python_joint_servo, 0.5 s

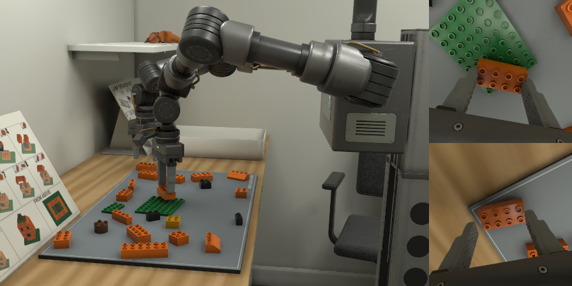R joints 96 4 -134 39 -64 37 57, 693 -225 839, 0 0 -100, -96 27 0, 62. L joints 107 7 -127 89 -56 17 23, 557 109 841, 0 0 -100, 52 -85 0, 57. Torso joints 665. Base. Camera 292 1460 1242, 10 -97 -20, -99 -11 2
right.servo_j([1.684, 0.068, -2.345, 0.686, -1.120, 0.647, 0.998])
right.gripper.move(0.062)
left.servo_j([1.860, 0.128, -2.213, 1.551, -0.973, 0.295, 0.398])
left.gripper.move(0.057)
torso.move(0.665)
base.move(0.000, 0.000, 0.000)

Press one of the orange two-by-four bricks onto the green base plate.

right.servo_j([1.683, 0.069, -2.344, 0.687, -1.119, 0.645, 0.998])
left.servo_j([1.861, 0.226, -2.214, 1.625, -0.981, 0.249, -0.304])
left.gripper.move(0.047)
